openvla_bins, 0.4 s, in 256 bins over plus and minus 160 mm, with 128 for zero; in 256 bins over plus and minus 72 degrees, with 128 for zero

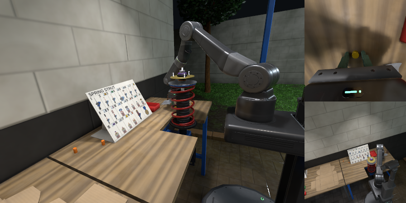R 194 39 1174, 8 95 30, -88 -7 47, 38. Base. Camera 418, -8 -95 -30

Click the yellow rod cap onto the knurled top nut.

128 128 128 128 128 128 1 128 128 128
